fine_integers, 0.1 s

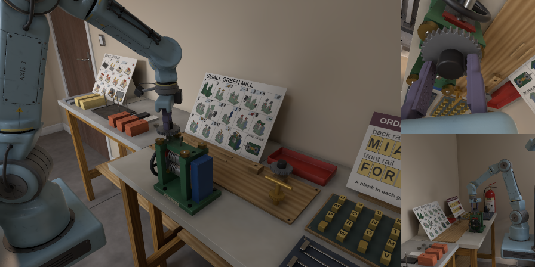R 450 -78 1072, 1 2 -100, 75 67 1, 38. Base. Camera 0 -670 1369, 64 64 -42, 71 -71 -1
44989,-7770,107159,-12847,-28663,-257,3822,0,0,0

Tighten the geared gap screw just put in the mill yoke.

44330,-7234,107159,-6205,-30800,-132,3822,6,4,0
